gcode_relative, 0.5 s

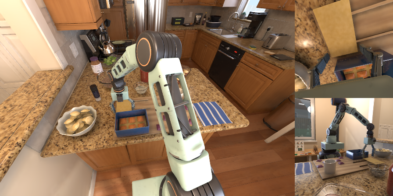R 523 202 965, -1 0 -100, -1 -100 0, 114. Base. Camera 2 122 1553, 72 -12 -68, -16 -99 0

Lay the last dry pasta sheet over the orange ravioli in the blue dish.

G91 G1 X-2.4 Y1.4 Z-12.3 A0.0 B0.0 C-0.5 S114.3
